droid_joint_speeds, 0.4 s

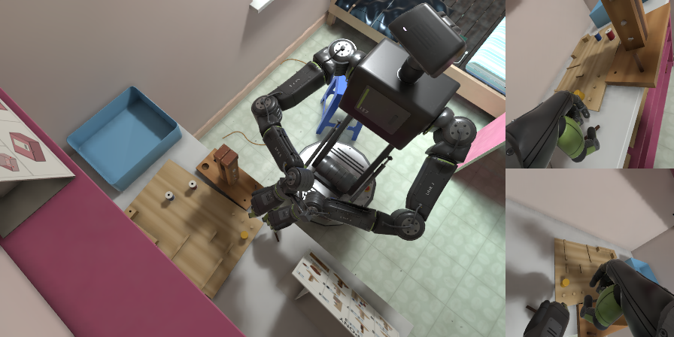R joints 80 15 -68 82 38 -104 81, 596 -78 224, 0 0 -100, 88 -48 0, 7, tips 17 31 107, 18 63 108, 7 44 75, -10 41 66, -21 39 60. L joints 67 16 -84 83 41 -54 37, 554 -45 48, 9 2 -100, -79 61 -6, 9, tips 17 -30 106, 18 -64 108, 6 -43 74, -10 -40 66, -22 -39 60. Torso joints 407. Base. Camera 806 50 1261, -27 -23 -93, -67 75 1

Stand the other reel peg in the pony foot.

[0.00, 0.00, 0.00, 0.00, 0.00, -0.01, 0.00, 0.93, 0.000, 0.000, 0.000, 0.000, 0.000, 0.000, 0.000, 0.000, 0.000, 0.000, 0.000, 0.000, 0.000, 0.000, 0.000, 0.00, -0.12, -0.01, -0.33, 0.14, -0.02, 0.13, 0.91, 0.000, 0.000, 0.000, 0.000, 0.000, 0.000, 0.000, 0.000, 0.000, 0.000, 0.000, 0.000, 0.000, 0.000, 0.000, -0.003, 0.000, 0.000, 0.000]
